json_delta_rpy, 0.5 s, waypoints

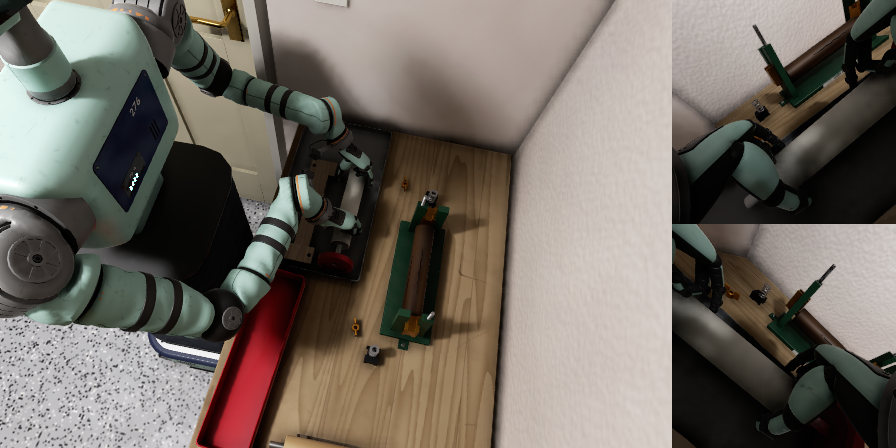R 402 103 825, 0 9 -100, 100 -5 0, 42, tips 13 2 104, 13 76 105, 5 37 62. L 408 247 815, -1 -23 -97, -100 5 0, 41, tips 13 -3 104, 13 -76 105, 5 -37 62. Base. Camera 454 -355 1795, -7 44 -90, 98 19 2

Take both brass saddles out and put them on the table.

{"right": {"position": {"x": 7.9, "y": -8.6, "z": 44.2}, "rotation": {"roll": 0.1, "pitch": 0.1, "yaw": 0.0}, "thumb": {"thumb_x": 0.0, "thumb_y": 0.1, "thumb_z": 0.0}, "index": {"index_x": 0.0, "index_y": -0.2, "index_z": 0.0}, "middle": {"middle_x": 0.1, "middle_y": -0.2, "middle_z": 1.1}}, "left": {"position": {"x": 2.5, "y": -1.1, "z": 33.6}, "rotation": {"roll": 0.0, "pitch": 0.0, "yaw": 0.5}, "thumb": {"thumb_x": 0.0, "thumb_y": -0.2, "thumb_z": 0.0}, "index": {"index_x": 0.1, "index_y": 0.2, "index_z": 0.0}, "middle": {"middle_x": -0.1, "middle_y": -0.1, "middle_z": 0.4}}, "base": {"forward": 0.3, "left": -0.1, "turn_left": 0.0}}
